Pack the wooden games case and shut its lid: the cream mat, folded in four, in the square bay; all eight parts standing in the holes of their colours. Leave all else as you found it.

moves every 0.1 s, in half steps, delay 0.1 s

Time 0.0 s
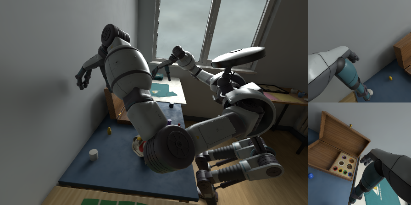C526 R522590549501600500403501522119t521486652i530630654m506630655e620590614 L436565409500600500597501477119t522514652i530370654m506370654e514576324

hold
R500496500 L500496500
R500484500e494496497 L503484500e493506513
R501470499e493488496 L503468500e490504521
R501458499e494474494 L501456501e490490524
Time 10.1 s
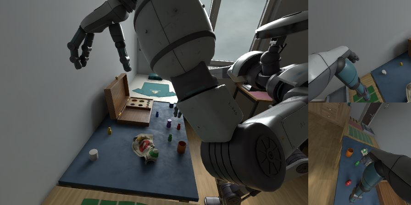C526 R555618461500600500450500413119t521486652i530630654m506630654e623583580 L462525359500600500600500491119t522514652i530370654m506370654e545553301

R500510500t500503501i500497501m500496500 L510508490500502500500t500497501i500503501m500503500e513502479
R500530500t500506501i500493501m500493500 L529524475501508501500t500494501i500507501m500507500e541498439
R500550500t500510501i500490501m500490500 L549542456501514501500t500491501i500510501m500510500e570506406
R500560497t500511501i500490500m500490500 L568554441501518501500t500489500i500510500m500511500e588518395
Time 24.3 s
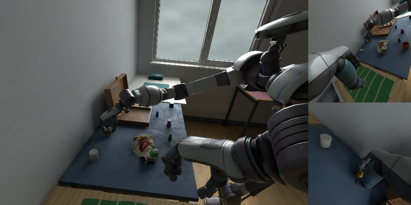C526 R437650437500600500402500483018t522538653i530577655m506576654e557603507 L526581306493600505576509436050t521477653i530407654m506407654e654518248

Rt500499500m500495500
Rt500502499i500497499m501500500
Rt501507499i500495499
R500496500i500496499m500501499
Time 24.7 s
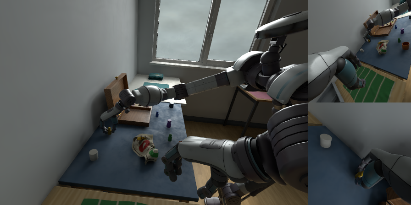C526 R437650437500600500402500483017t522537653i530576655m506573655e557603507 L526581306493600505576509436050t521477653i530407654m506407654e654518248

R500472500m500499499
R500440500i499496499
R504410502
R514402506500504500500e488464522
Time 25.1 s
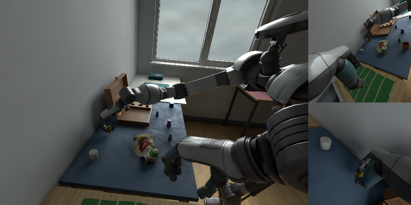C526 R437644437500600500402500483016t522539654i530576655m506574654e556601507 L526581306493600505576509436050t521477653i530407654m506407654e654518248

R542422521500514500500t500506498
R574452537501522499500i500494498
R593484552500528497500t500507498m500498499
R596494560499530499500t501507498
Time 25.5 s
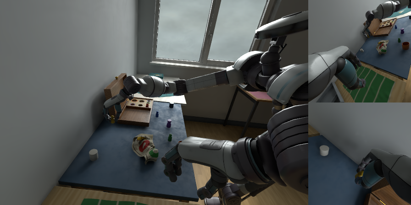C526 R448628442499600500400499494016t521539653i530575655m506574654e560599519 L526581306493600506576509436050t521477653i530407654m506407654e654518248

R590502569500530497500e555522572
R581504580500528497500e555512572
R568504589500524497500e556506571
R560504598500522497500e558504569
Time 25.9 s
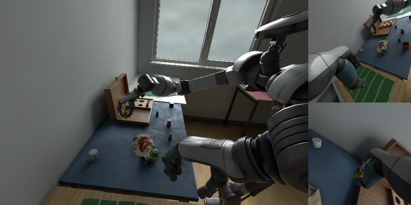C526 R464627454499600499401499512015t521539653i530575655m506574654e569603531 L526581306493600506576509436050t521477653i530407654m506407654e654518248

R550502605501520499500e558498569
R544504607503520497500e559494568
R538502610500518497500e559490565
R537502608500518497500e561488564
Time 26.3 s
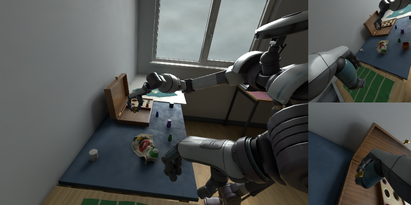C526 R475627475499600500404499527015t521539653i530575655m506574654e582603545 L526581306493600506576509436050t521477653i530407654m506407654e654518248

R537502608501516499500t501506499i500495499e564484561
R537500608501516499500t501505499i500496499m500499500e565480560
R535502610501518499500e565478557
R537504608499518499500e565476554
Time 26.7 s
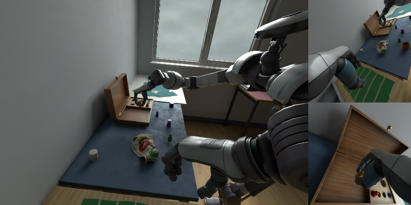C526 R483627498499600500407499538016t521538653i530575655m506574654e595600558 L526581306493600506576509436050t521477653i530407654m506407654e654518248

R536500607500518500500e567472553
R537500608501516499500e564468550
R536502607501516499500e564468547
R536508601501516499500e564470541
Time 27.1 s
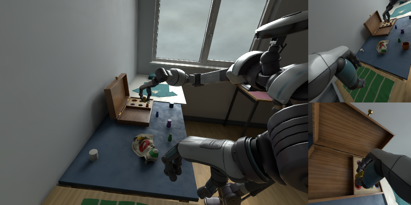C526 R490628520500600500413500549016t521538653i530575655m506574654e609594569 L526581306493600506576509436050t521477653i530407654m506407654e654518248

R525530576500512500500e550484527
R514554544500508500500e534500512
R505566517
R501556504
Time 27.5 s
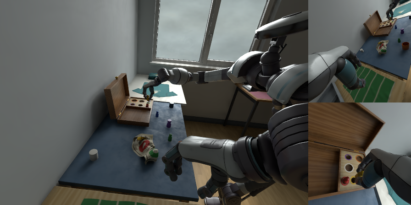C526 R496635537500600500418500557016t521538653i530575655m506574654e620591575 L526581306493600505576509436050t521477653i530407654m506407654e654518248

R501536499
hold
hold
hold
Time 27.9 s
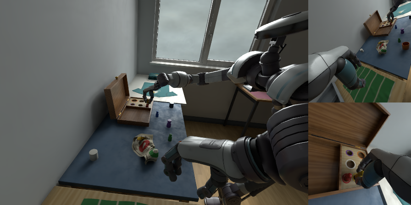C526 R496641537500600500418500557016t521538653i530575655m506574654e621593575 L526581306493600505576509436050t521477653i530407654m506407654e654518248

hold
R497510500
R497518500499500501500
R500522500
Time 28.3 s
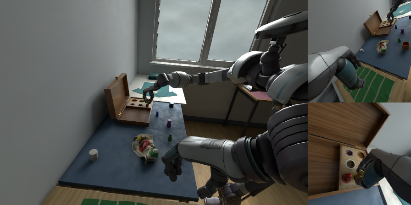C526 R496643537500600500418500557016t521538653i530575655m506574654e621594575 L526581306493600505576509436050t521477653i530407654m506407654e654518248

R500518500
R500512500
hold
Rt502506499
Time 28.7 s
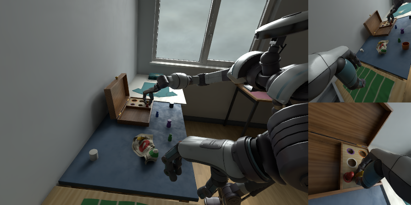C526 R496646537499600499418500557016t521538653i530575655m506574654e622595574 L526581306493600505576509436050t521477653i530407654m506407654e654518248

hold
Rt502504499i500497499
Rt500501500i500499500m500499500
Rt499500500i499500500m500501500
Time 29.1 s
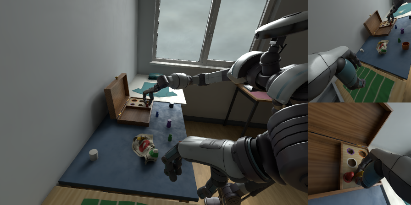C526 R496645537499600499418500557016t522538653i530576655m506574654e622595574 L526581306493600505576509436050t521477653i530407654m506407654e654518248

Rt499499500i500501500
Rm500502500
Rt500499500i500501500
Rt500497500i500503500m500503500
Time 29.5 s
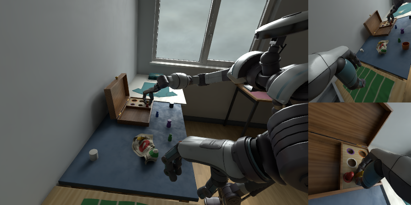C526 R496645537499600500418500557019t521537654i530577655m506576654e622595574 L526581306493600505576509436050t521477653i530407654m506407654e654518248

Rt500495500i500506500m500506500
Rt500497500
Ri500503500
Rt500501500
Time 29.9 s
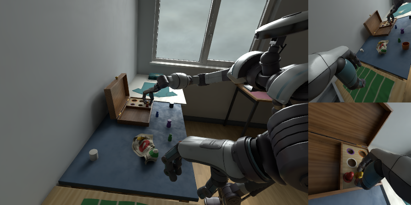C526 R496645537499600500418500557029t521533654i530583655m506582654e622595574 L526581306493600505576509436050t521477653i530407654m506407654e654518248

hold
R500496500
R500472500
R502444496t500499500m500501500
R508424479500494500500t500496500i500504500m500505500
R518426455500488500500t500494500i500505500m500506500e491474508
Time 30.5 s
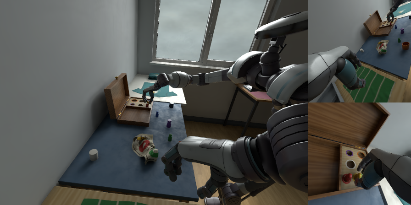C526 R496640536499600500418499557028t521534654i530583655m506582655e621593575 L526581306493600505576509436050t521477653i530407654m506407654e654518248

R527450427500480500500e493484504
R536482405499476499500e494502497
R538500392499474499500e492514491
R538502392499472499500
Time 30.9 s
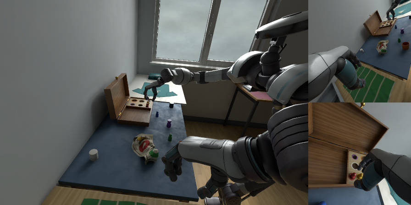C526 R502629520499600499410499544039t521528654i530588655m506588655e620591575 L526581306493600505576509436050t521477653i530407654m506407654e654518248

R539500393500472500500
R539500393500472500500
R539500393499474499500
R539500393499472499500e472522477
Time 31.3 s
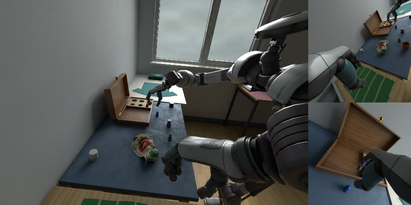C526 R509630500499600500404499528039t521528654i530588655m506588655e617595573 L526581306493600505576509436050t521477653i530407654m506407654e654518248

R539498393499472499500e468522475
R539500393500472500500e465526469
R539500393499474499500e461530465
R539500393499474499500e460530461
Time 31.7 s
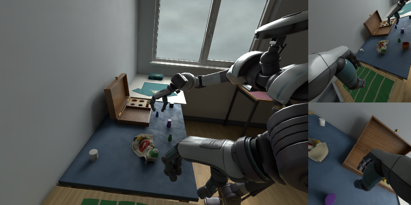C526 R519630475499600500400499506040t521528654i530588655m506588655e609601565 L526581306493600505576509436050t521477653i530407654m506407654e654518248

R539500393499472499500
R538498395500472500500
R539500393500472500500
R539500393500474500500e450530445
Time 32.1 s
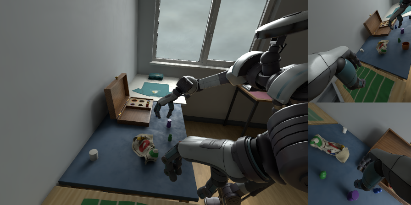C526 R526630456500600500401500489040t521528654i530588655m506588655e602607558 L526581306493600505576509436050t521477653i530407654m506407654e654518248

R538502395499474499500e451528442
R535508400499474499500e456528442
R527526427499480499500
R515538458500490500500
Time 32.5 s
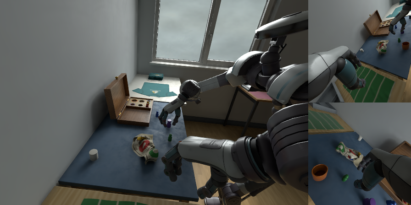C526 R534631432500600500405500469040t521528654i530588655m506588655e591615544 L526581306493600505576509436050t521477653i530407654m506407654e654518248

R507530485500496500500
hold
hold
hold
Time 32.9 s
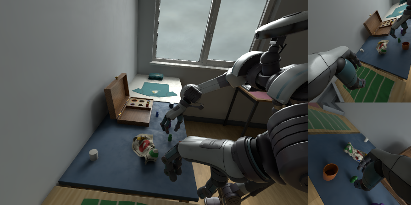C526 R536636429500600501406500466040t521528654i530588655m506588655e592617543 L526581306493600505576509436050t521477653i530407654m506407654e654518248

hold
R500518500
R501536499
R501548499
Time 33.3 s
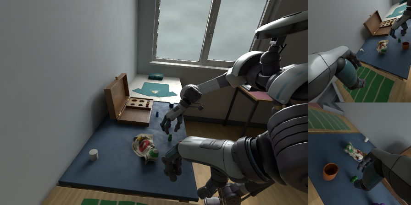C526 R536638429500600500406500466040t521528654i530588655m506588655e593617543 L526581306493600505576509436050t521477653i530407654m506407654e654518248

R501548499t500505500i500496500m500498500
R500546500t500508500i500493500m500495500e520510506
R500540500i500493500m500495500e517506506
R500524500t500506500i500493500m500495500e510504504
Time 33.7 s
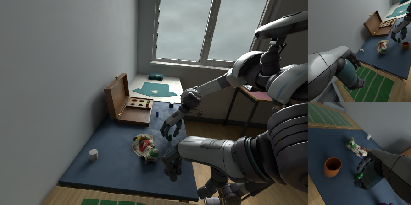C526 R536648429500600500406500466030t521533654i530583655m506585655e597620543 L526581306493600505576509436050t521477653i530407654m506407654e654518248

R500510500t500505500i500493500m500495500
Rt500505500i500493500m500495500
Rt500505500i500493500m500495500
Rt500501499i500498499m500495500
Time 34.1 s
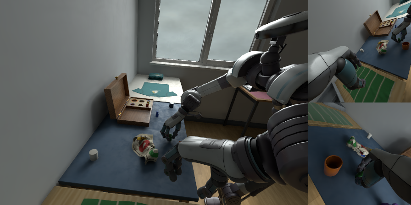C526 R536650429500600500406500466019t521538654i530576656m506579655e598621544 L526581306493600505576509436050t521477653i530407654m506407654e654518248

Rm500495500
Rm500495500
Rt501506499i500495499m500500499
Rt501510498i500493499m500500499
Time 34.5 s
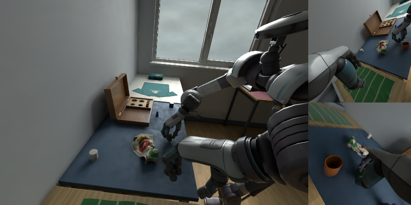C526 R536650429500600500406500466017t521537653i530574655m506574655e598621544 L526581306493600505576509436050t521477653i530407654m506407654e654518248

Rt500509499
R500494500
R500470500t500506499m500497499
R499440501
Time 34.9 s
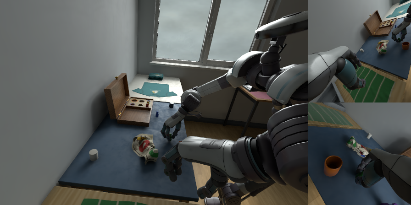C526 R536647429500600500406500466015t521539654i531573655m506576655e597620544 L526581306493600505576509436050t521477653i530407654m506407654e654518248

R497410506
R495400515500504500500e459462503
R485422548500512500500e484458526
R474456583500518500500t501507498e519460549
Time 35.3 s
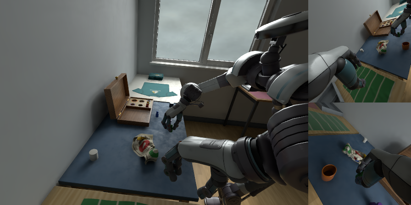C526 R534629433499600500405499469014t521539654i531573655m506576655e591613545 L526581305493600506576509436050t521477653i530407654m506407654e654518248

R468484605500524497500t501508498e544464563
R465496611500526497500t501506498i499496499e551464565
R462502611500526500500e554464562
R463504609501526501500e555464558
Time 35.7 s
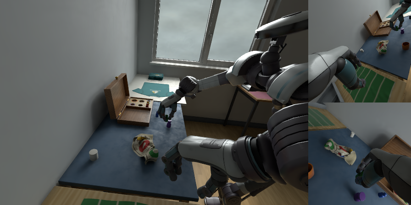C526 R527627455500600499401500486015t521539653i530573655m506576655e602606558 L526581306493600505576509436050t521477653i530407654m506407654e654518248

R463502609501526501500e552464552
R463500609500526500500
R465502611501526499500
R463500609500524500500
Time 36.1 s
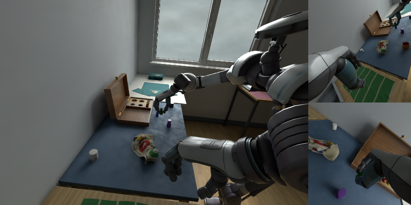C526 R521628475500600499400500503015t521539653i530573655m506576655e610600566 L526581306493600506576509436050t521477653i530407654m506407654e654518248

R463502609501524501500
R463500609501526501500e535464531
R463500609503526500500t501507499e529464528
R463500609500526500500t501506499e528468523
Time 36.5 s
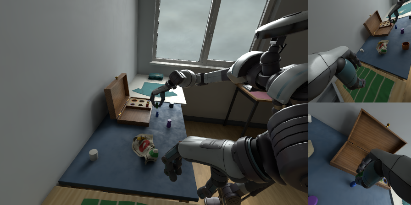C526 R512627501500600500403500523015t521539653i530573655m506576655e620591575 L526581306493600506576509436050t521477653i530407654m506407654e654518248

R463502609500526500500e524476519
R465502611501526501500e519480515
R465500611503526500500e515482513
R465500608501526501500t501507498i500495498e511484509
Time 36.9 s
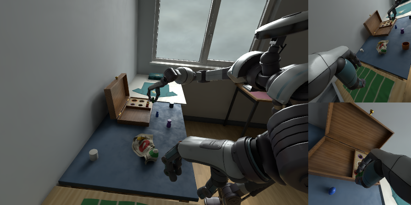C526 R505628524500600499409501541015t521539654i530573655m506576655e624587578 L526581306493600505576509436050t521477653i530407654m506407654e654518248

R463502609501526501500t501508498e506486506
R466506604500524500500
R474530577501518499500
R483554549503512500500
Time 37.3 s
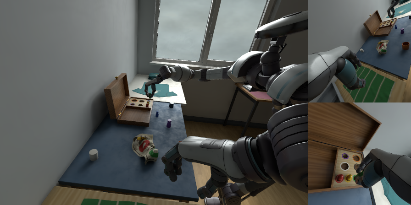C526 R498630544501600499417501555014t521539653i530573655m506576655e625585579 L526581306493600505576509436050t521477653i530407654m506407654e654518248

R491566520
R498558504
R501536499
Rt500506499i499496499
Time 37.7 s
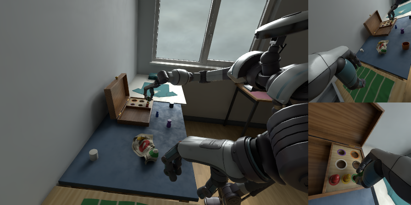C526 R497640547501600500418501557014t521539653i530573655m506576655e625589578 L526581306493600505576509436050t521477653i530407654m506407654e654518248

hold
hold
hold
R497508497499500501500
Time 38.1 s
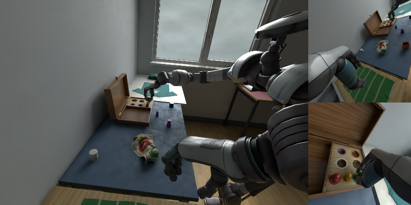C526 R497641547500600500418500557015t521539654i530573655m506576655e625589578 L526581306493600505576509436050t521477653i530407654m506407654e654518248

R493516496
R494522497
R497520497
R500514500
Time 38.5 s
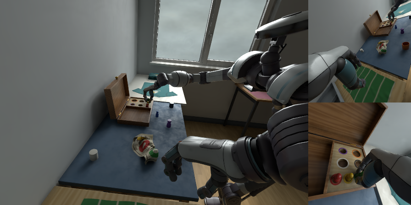C526 R496644547500600500418500557015t521539654i530573655m506576655e625591577 L526581306493600505576509436050t521477653i530407654m506407654e654518248

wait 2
R500500500
Rt500505499i500497499m500498499
Rt500502500i500499500m500499500
Rt500499500i500501500m500501500
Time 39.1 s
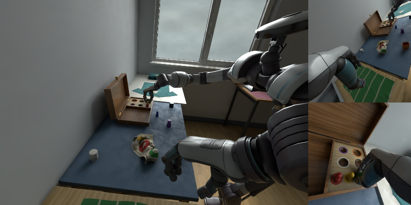C526 R496645547500600500418500557015t521539654i530573655m505576655e625591577 L526581306493600505576509436050t521477653i530407654m506407654e654518248

hold
Rt500499500i500501500m500501500
Rt500499500i500501500m500501500
Rt500497500i500504500m500503500
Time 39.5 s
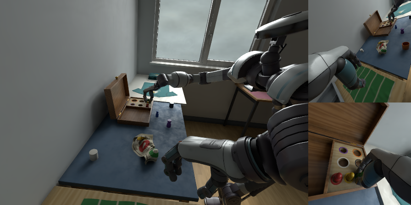C526 R496645547500600500418500557018t520537654i530574655m505577655e625591577 L526581306493600505576509436050t521477653i530407654m506407654e654518248

Rt501493499i500508499m500506499
Rt501494499
Rt501498500m500503500
R500496500t500501500m500500501
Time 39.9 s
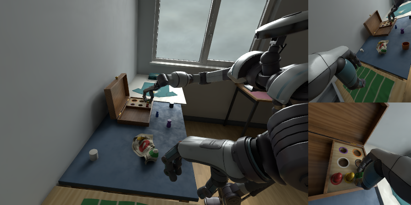C526 R496645547500600500418500557029t521532653i530581654m505582654e625591577 L526581306493600505576509436050t521477653i530407654m506407654e654518248

R500474500t500502500e498484507
R501446499t500499500i500502500m500501500
R508426482500504500500t500495500i500506501m500505500
R517424459500510500500i500506500
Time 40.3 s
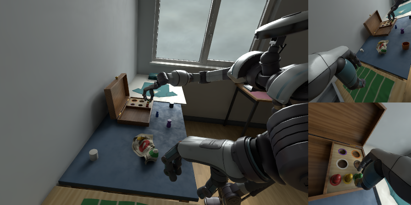C526 R496640547500600500418500557029t521533653i530583654m505583655e625589578 L526581306493600505576509436050t521477653i530407654m506407654e654518248

R527450433500518500500i500504500
R535480412500524500500
R541500398500526497500e458540468
R542502396500526497500e450542462
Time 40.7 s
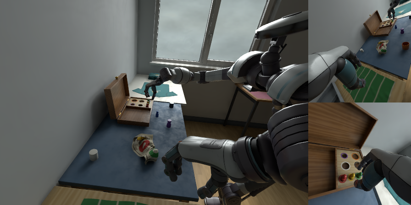C526 R503630532498600499427499568039t521528653i530588655m505588655e619593574 L526581306493600505576509436050t521477653i530407654m506407654e654518248

R541500398500526497500e446546455
R541502401500526497500e443552449
R532500417500522497500e450542453
R524506438500516497500e461532462
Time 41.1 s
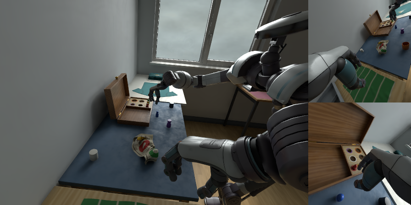C526 R510629514499600499439500579039t521528653i530588655m505588655e611600567 L526581306493600505576509436050t521477653i530407654m506407654e654518248

R518506450500512497500e465506478
R518510452500510497500e459466498
R514520459500510500500e466464502
R512536472500508500500e482490495
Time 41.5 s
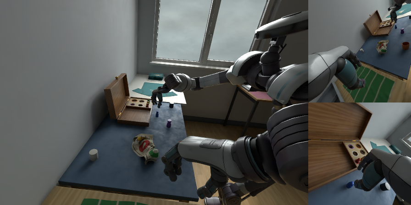C526 R514631502500600500447500585039t521528653i530588655m505588655e603601563 L526581306493600505576509436050t521477653i530407654m506407654e654518248

R509532483
R502512496
hold
hold
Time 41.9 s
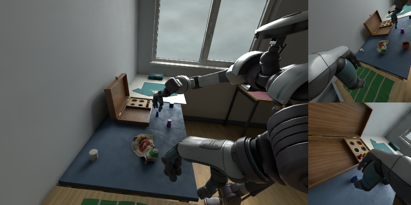C526 R516636498499600500450500587039t521528653i530588655m505588655e601600562 L526581306493600505576509436050t521477653i530407654m506407654e654518248

hold
R500518500
R501536501
R503548500
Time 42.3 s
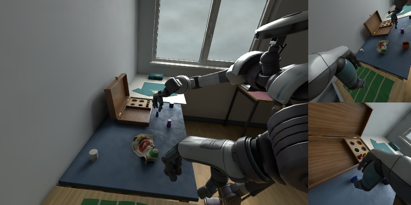C526 R516637498499600500450500586039t521528653i530588655m505588655e601600562 L526581306493600505576509436050t521477653i530407654m506407654e654518248

R500548500t500503500i500498500m500497500
R500544500t500507500i500495500m500494500e509510497
R500538500t500506500e507506499
R500522500t500505500i500495500m500494500
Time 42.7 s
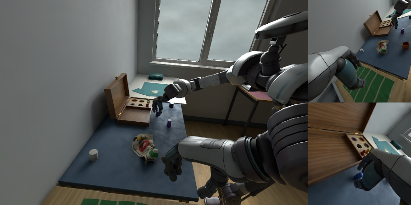C526 R516647498500600500450500586035t521531653i530586655m505585655e604603562 L526581306493600505576509436050t521477653i530407654m506407654e654518248

Rt500504500i500495500m500494500
R500500500t500504500i500495500m500494500
Rt500504500i500495500m500494499
Rt500505500i500495500m500494499
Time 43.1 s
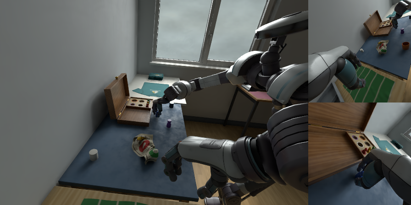C526 R516650498500600500450500586021t522537653i530580655m505577655e604604562 L526581306493600505576509436050t521477653i530407654m506407654e654518248

Rt500505500i500495500m500494500
Rt500501500i500499500m501499500
Rt500505498i500498499m501499499
Rt500508497i500496498m501498498
